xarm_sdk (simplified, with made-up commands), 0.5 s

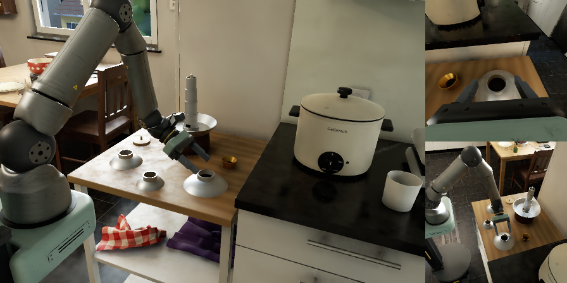R 449 -242 896, 0 -83 -56, -100 0 0, 82. Base. Camera -418 -610 1411, 85 32 -42, 37 -93 4
arm.set_servo_cartesian([448.7, -242.1, 895.7, 179.9, -56.3, -89.7])
arm.set_gripper_position(632)
base.move(0.0, 0.0, 0.0)

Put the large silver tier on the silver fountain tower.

arm.set_servo_cartesian([449.2, -246.0, 886.5, 180.0, -56.2, -89.7])
